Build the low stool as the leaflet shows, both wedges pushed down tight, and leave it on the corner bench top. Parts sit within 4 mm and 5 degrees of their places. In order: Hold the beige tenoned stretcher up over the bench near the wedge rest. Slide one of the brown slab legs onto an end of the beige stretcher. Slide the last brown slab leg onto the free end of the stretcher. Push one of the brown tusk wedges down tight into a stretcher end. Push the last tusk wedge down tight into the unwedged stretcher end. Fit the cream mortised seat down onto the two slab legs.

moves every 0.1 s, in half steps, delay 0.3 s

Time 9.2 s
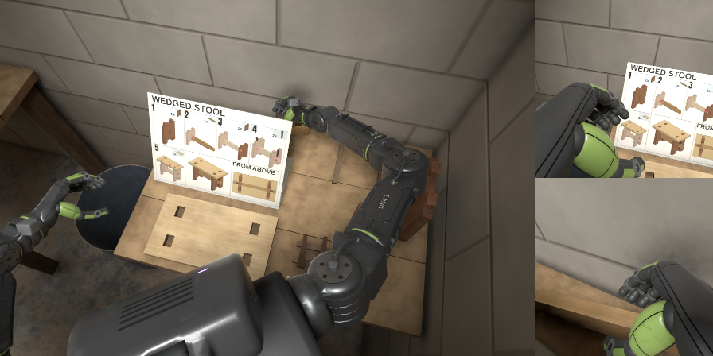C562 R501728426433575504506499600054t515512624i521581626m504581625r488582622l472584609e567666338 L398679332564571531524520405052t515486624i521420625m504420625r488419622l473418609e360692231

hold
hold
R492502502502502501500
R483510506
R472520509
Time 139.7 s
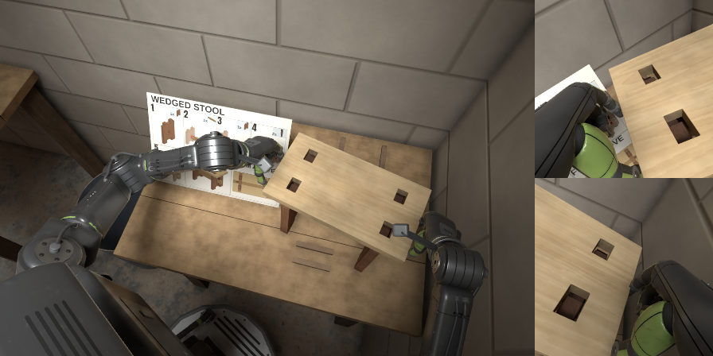C562 R578693312487599509552499586040t508511624i512588625m506544573r490541565l479539558e554678220 L496695357528595487454501411045t512494624i515413626m507456574r490459566l478461559e406688351

R471502513 L517498482t515497500
R471498513 L517496482
hold
R469492514 Lt515497501
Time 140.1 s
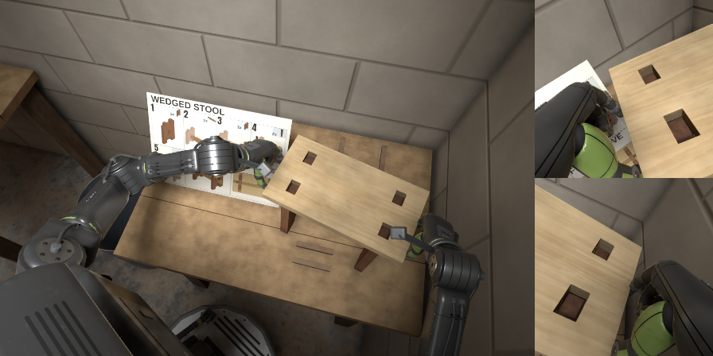C562 R578696312487599510552498586040t508511624i512588625m506544573r490541565l479539558e553680219 L496697357528595487454502411045t512494624i515412626m507456574r490459566l478461559e404689350

R469492514
hold
Lt514497500i508503501
R470498515 L517494482
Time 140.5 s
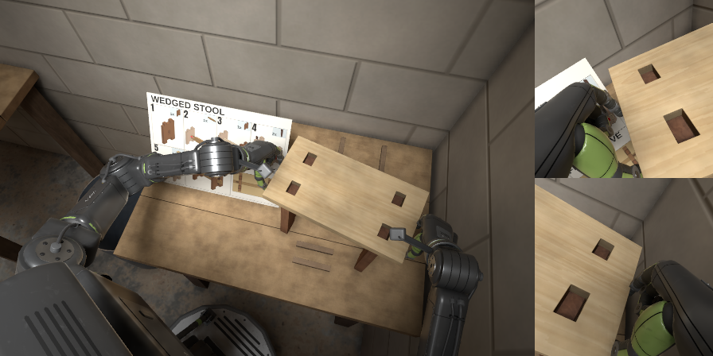C562 R578697312487599510552498586040t508511624i512588625m506544573r490541565l479539558e553680219 L496698357528595487454501411044t512493624i515412625m507456574r490459566l478461559e404689350

R470504515 L517500482
R469512514 L514508483i509504501
R469516514 L514512483
R471514513 L517510482
R471508513 L516504484
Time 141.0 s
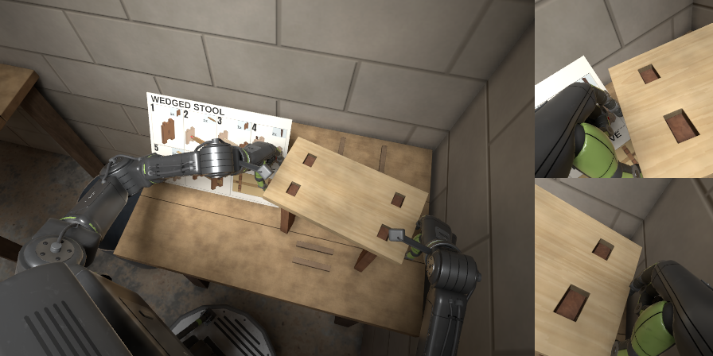C562 R578698312487599510552498586040t508511624i512588625m506544573r490541565l479539558e553681218 L496700357528595487454501411044t512493624i515412625m507456574r490459566l478461559e403689350

R478506510 L512502486
R487504506 L508502491t513497500i508504501
R498502503500492504500 L502500497496506495500
R508500498498494503500 L496496500t510497500
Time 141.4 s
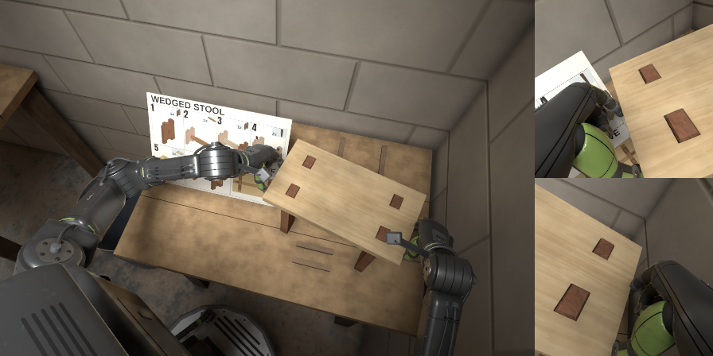C562 R578701312488599511552497586040t508511624i512589625m506544573r490541565l479539558e552682218 L496702357529595488454502411044t513493624i516412625m507456574r490459566l478461559e402691349

R512498491 L493496500497504498500i504504500
R513496489 L492494502i501504500
R509496492 Lt503499500i499502500
R503496495t500498500i500501500m500500501r500500502l500500501 Lt501500500i496498500
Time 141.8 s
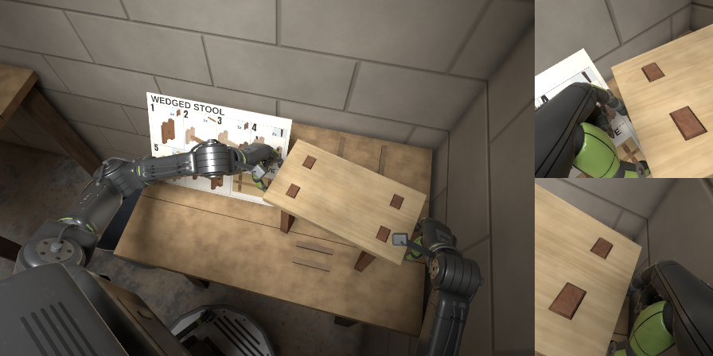C562 R580701311485598510549499587042t513508624i514586626m506544573r490541565l479539558e552682218 L494703358530594485453501412043t520493624i521414626m507456574r490459566l478461559e400691349

Lt499501500i494497499
Rt500499500 Lt497502500i495497499
R498496499t500493500i500508500 L497496501t495506500i497494500
R499486497t500484499i500514499 L496488500t494517500i499486500
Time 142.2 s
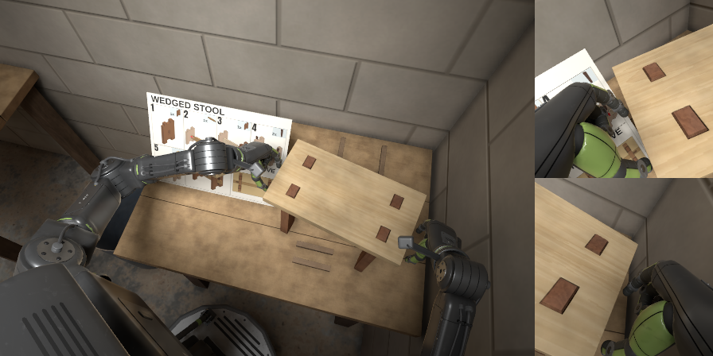C562 R581701310485598510549499587043t515507625i515587626m506544574r490541566l479539559e553681217 L494702358530594485452501412040t523491624i520415626m507456574r490459566l478461559e398690349

R500474496t500485499i500514499 L492476502t495516500i499487500
R497454498503500499500t500490499i500509499e510478503 L486456504501502498500t497512499i500489499
R489440503508498498500 L480442507504506498500
R467440513517492498500 L470438515508512491500
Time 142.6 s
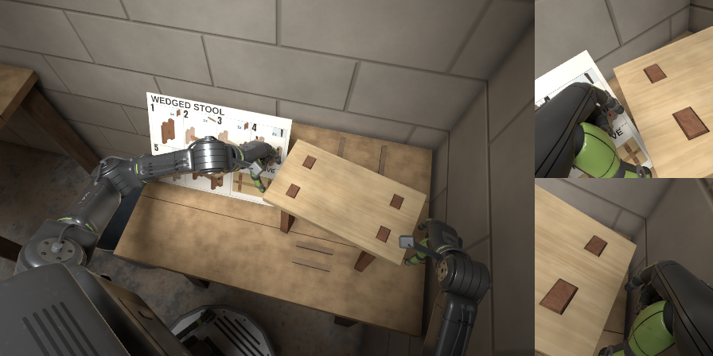C562 R582699310485598510548499587060t515496624i515598625m506544574r490541566l479539559e553681218 L493701359530594485452501412058t517503625i515403626m507456574r490459566l478461559e398690349

R447446524526486499500 L464442523512518484500
R434450531529484498500 L461448524513520482500
R433452533531484499500 L464454523512520484500
R435454532531484499500 L471462518511516485500
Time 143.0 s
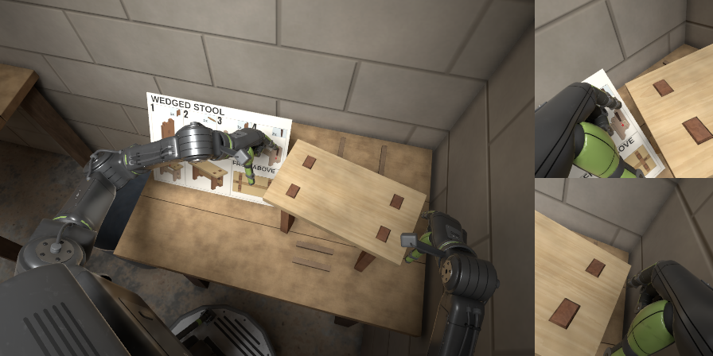C562 R577688312486597518545490589068t515490624i515602625m506544574r490541566l479539559e554678217 L489689361534593487446507416068t515510624i516398625m507456574r490459566l478461559e395686352

R438456531530484501500 L480470514509512489500
R442456529530484501500 L486480508507508492500
R446460526526486499500 L490486506503506495500
R455466522522490499500 L495492501
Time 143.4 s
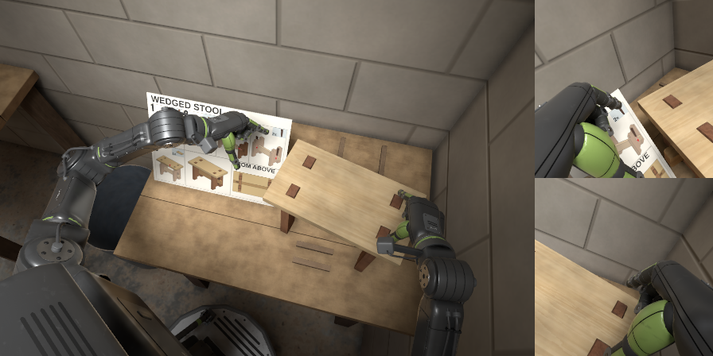C562 R563677320483591538534469589068t515490624i515602625m506544574r490541566l479539559e553682217 L482680366543590490437521425068t515510623i516398625m507456574r490459566l478461559e382682352

R463472516518492501500
R475482511512494500500
R483488506507496500500
R490492501504498500500
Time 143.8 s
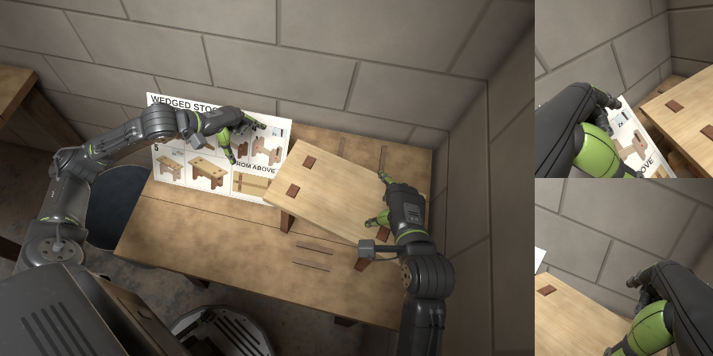C562 R552669327480583552525453585068t515490624i515602625m506544574r490541566l479539559e550685220 L481677368545589490435525428068t515510623i516398625m507456574r490459566l478461559e378680351

hold
hold
hold
R501498498
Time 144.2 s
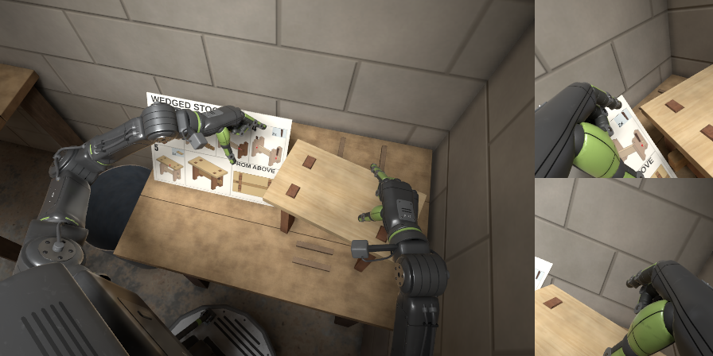C562 R549667328478580555523449583068t515490624i515602625m506544574r490541566l479539559e549687221 L481677368545589490435525428068t515510623i516398625m507456574r490459566l478461559e378680351

hold
L500498496
hold
L499498497
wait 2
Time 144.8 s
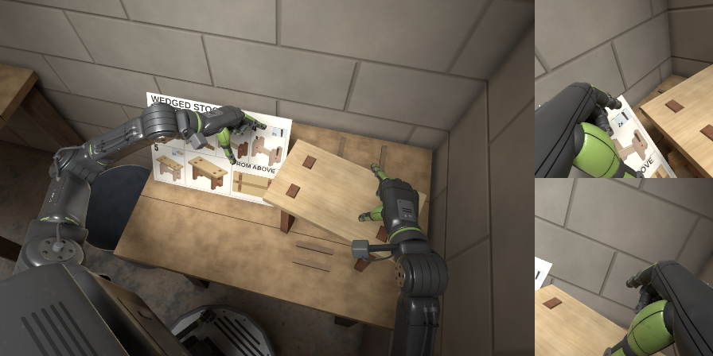C562 R549667329478580555523449583068t515490624i515602625m506544574r490541566l479539559e549687221 L481677367545589490435525428068t515510623i516398625m507456574r490459566l478461559e378681351

hold
hold
hold
hold
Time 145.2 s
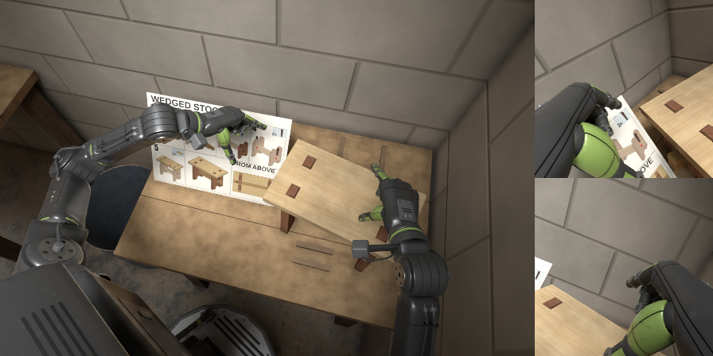C562 R549667328478580555523449583068t515490624i515602625m506544574r490541566l479539559e549687221 L481677367545589490435525428068t515510623i516398625m507456574r490459566l478461559e378681351

hold
hold
hold
hold
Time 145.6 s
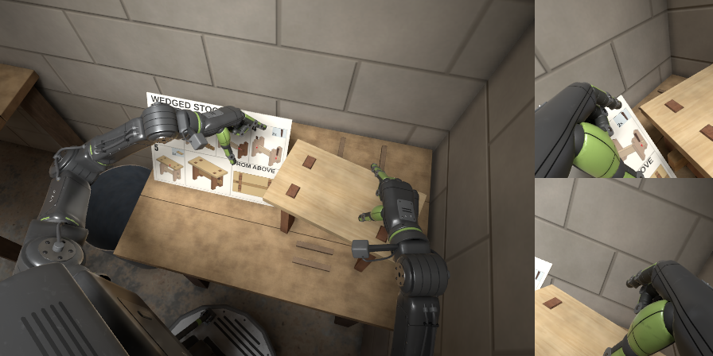C562 R549667329478580555523449583068t515490624i515602625m506544574r490541566l479539559e549687221 L481677367545589490435525428068t515510623i516398625m507456574r490459566l478461559e378681351

done
